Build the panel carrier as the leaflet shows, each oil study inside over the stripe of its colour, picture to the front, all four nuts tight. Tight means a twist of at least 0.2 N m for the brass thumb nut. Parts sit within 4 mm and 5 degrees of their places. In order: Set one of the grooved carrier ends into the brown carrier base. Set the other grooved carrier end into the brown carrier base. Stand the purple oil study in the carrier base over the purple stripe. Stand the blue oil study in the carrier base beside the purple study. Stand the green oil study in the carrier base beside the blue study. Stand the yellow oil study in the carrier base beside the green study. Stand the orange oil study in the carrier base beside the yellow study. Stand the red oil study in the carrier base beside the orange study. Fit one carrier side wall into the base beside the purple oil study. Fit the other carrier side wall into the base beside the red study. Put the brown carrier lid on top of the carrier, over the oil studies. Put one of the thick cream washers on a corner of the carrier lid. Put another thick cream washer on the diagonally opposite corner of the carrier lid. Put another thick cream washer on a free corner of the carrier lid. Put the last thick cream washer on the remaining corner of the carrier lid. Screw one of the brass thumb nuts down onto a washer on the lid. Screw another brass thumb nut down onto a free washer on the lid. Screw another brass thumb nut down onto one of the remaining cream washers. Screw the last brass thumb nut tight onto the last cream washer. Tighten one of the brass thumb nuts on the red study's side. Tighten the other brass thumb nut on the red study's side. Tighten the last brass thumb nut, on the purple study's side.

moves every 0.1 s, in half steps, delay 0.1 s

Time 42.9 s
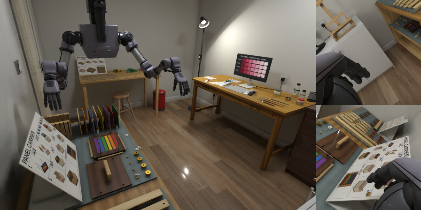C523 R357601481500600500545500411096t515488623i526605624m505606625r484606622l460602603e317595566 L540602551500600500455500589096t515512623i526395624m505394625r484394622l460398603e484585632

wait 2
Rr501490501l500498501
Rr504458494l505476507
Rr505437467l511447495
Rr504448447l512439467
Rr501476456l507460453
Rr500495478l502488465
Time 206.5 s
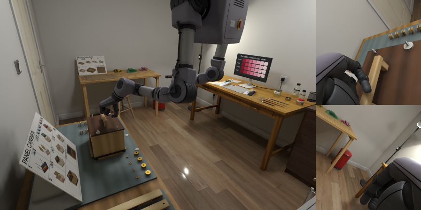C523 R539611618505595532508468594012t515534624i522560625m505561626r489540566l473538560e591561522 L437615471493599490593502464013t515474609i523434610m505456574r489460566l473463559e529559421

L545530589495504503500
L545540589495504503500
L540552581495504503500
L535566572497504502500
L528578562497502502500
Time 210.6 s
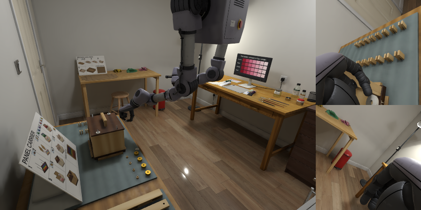C523 R539611618505595532508468594012t515534624i522560625m505561626r489540566l473538560e591561522 L447633501490598483593503463007t516470609i522440610m505456564r488459557l473462552e535561453

L420426480
L412436478500496500500
L408442475500496500500r500499500l500499499
L408444475498496501500
L406442475498494501500
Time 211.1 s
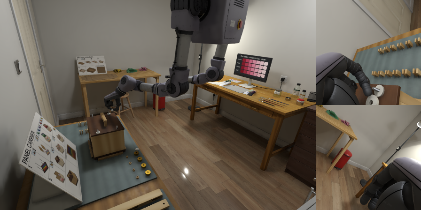C523 R539611618505595532508468594012t515534624i522560625m505561626r489540566l473538560e591561522 L425615495491598483594503466008t516470609i522440610m505455563r488457556l472460551e517562450

L408444475
L418454477500496500500
L430470482500496500500
L448506485500496500500
L467540491500496500500
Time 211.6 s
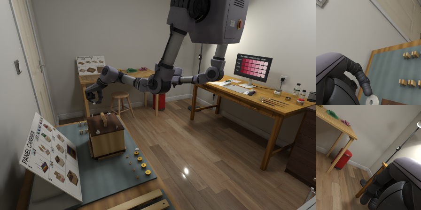C523 R539611618505595532508468594012t515534624i522560625m505561626r489540566l473538560e591561522 L404603489491598482595503470008t516470609i522440610m505455563r488457556l472460551e500558448

L489562497
L498566501501498502500
L501548502
L500528500
L500512500
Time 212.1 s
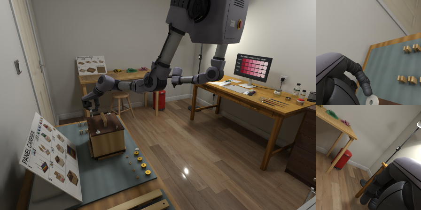C523 R539611618505595532508468594012t515534624i522560625m505561626r489540566l473538560e591561522 L399617488492598482596503472008t516470609i522440610m505455563r488457556l472460551e497557451

L502508499
hold
L500502500
hold
hold
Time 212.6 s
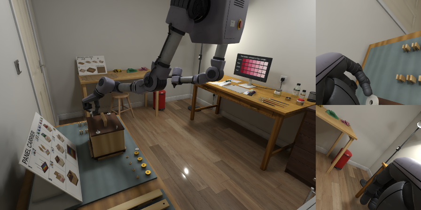C523 R539611618505595532508468594012t515534624i522560625m505561626r489540566l473538560e591561522 L399619488492598482596503472008t516470609i522440610m505455563r488457556l472460551e497557452

hold
L502504499497498499500
L502508499
L500510500
L500512500499500498500
L500510500
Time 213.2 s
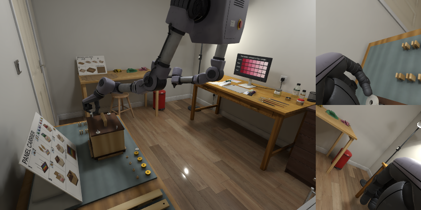C523 R539611618505595532508468594012t515534624i522560625m505561626r489540566l473538560e591561522 L399621488492598481596503473008t516470609i522440610m505455563r488457556l472460551e496557453

L500510500
L500510500
L500510500
L500510500
L500510500t500492497i499507497
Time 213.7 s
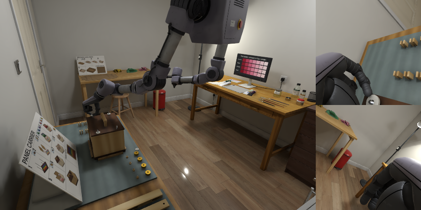C523 R539611618505595532508468594012t515534624i522560625m505561626r489540566l473538560e591561522 L400624488493598481596502473007t515470609i522441610m505455563r488457556l472460551e496556454

L500512500
L500510500
L500506500
hold
L500500500
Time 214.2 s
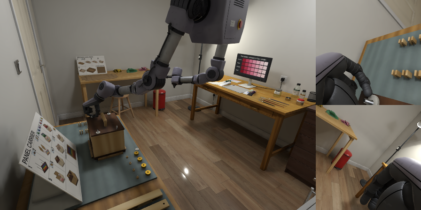C523 R539611618505595532508468594012t515534624i522560625m505561626r489540566l473538560e591561522 L399626488493598481596502473007t514470609i522441610m505455563r488457556l472460551e495556454

hold
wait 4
L502500499t502492497
Lt501496498i500503498
L500498500t500501500i500501500
Li500499500
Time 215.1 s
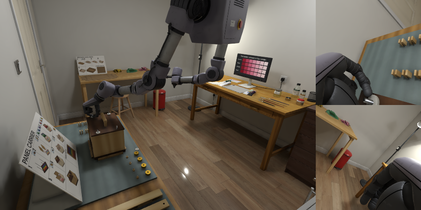C523 R539611618505595532508468594012t515534624i522560625m505561626r489540566l473538560e591561522 L400626488493598481596502473007t514470609i522441610m505455563r488457556l472460551e495556454

L500494500t500501500
L508470498500498500500t500502500i500497500m500500501
L515444494502496499500t501504500i501494500m500501505r500502504l500501504
L526434490504494500500i501494500m500502507r500503506
L541436484503492498500t501502500m500502508r500502507l500501504
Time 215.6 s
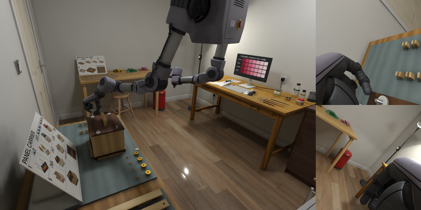C523 R539611618505595532508468594012t515534624i522560625m505561626r489540566l473538560e591561522 L403615487493598482597503476012t515473609i522436610m505457567r488459559l473461554e500558449

L564464476503492498500m500500506r500501506l500501504
L582494470505490497500m500499504r500500504l500501504
L597516464505490497500t500499499m500499503l500501504
L601524464503490498500r500500501
L603526463503490498500
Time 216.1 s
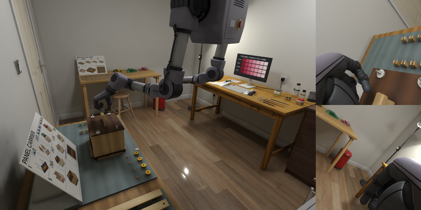C523 R539611618505595532508468594012t515534624i522560625m505561626r489540566l473538560e591561522 L426613479496599486599502484013t515473608i523434610m505456574r489460565l473462559e520562437

L603524463506490499500
L600524462506490499500
L599526463505490497500
L597530464505490497500
L599540463506490499500
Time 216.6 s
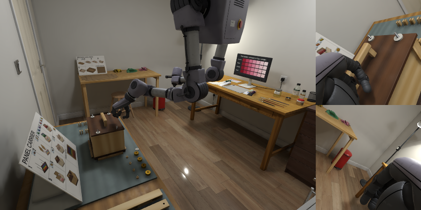C523 R539611618505595532508468594012t515534624i522560625m505561626r489540566l473538560e591561522 L451619470498600490600501493013t515473608i523434610m505456574r489460566l473462560e541559429

L587558467506490499500
L570574475506488499500
L548588483507488501500
L530602488507490501500
L514608492506490499500
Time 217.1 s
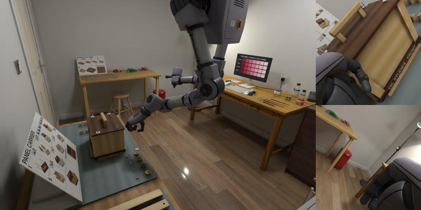C523 R539611618505595532508468594012t515534624i522560625m505561626r489540566l473538560e591561522 L470639462499600496600501504013t515473608i523434610m505456574r489460566l473462560e556554424

L503602498506490499500
L500582500504492500500
L500558500
L499532498502498499500
L500510500
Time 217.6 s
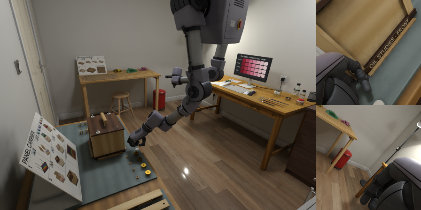C523 R539611618505595532508468594012t515534624i522560625m505561626r489540566l473538560e591561522 L471661462500600500599500510013t515473608i523434610m505456574r489460566l473462560e545559429

hold
hold
L499508498
L499518498
L497522499
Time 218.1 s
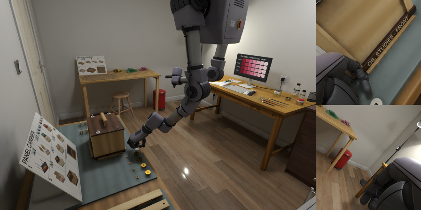C523 R539611618505595532508468594012t515534624i522560625m505561626r489540566l473538560e591561522 L471663462500600500599500510013t515473608i523434610m505456574r489460566l473462560e542559430

L498520501
L499512498
L499504498
hold
Lt500499500i500502499
Lt500496500i499505499
hold
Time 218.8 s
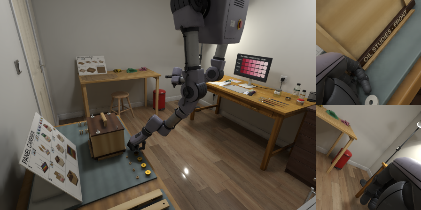C523 R539611618505595532508468594012t515534624i522560625m505561626r489540566l473538560e591561522 L471666462500600500599500510013t515473608i523434610m505456574r489460566l473462560e540560431

Lt500496500i499505500
Li499504500
Lt500498500i499504500
Lt501501499i500501499
Lt501498498i500503498m500500498r500500499l500500498
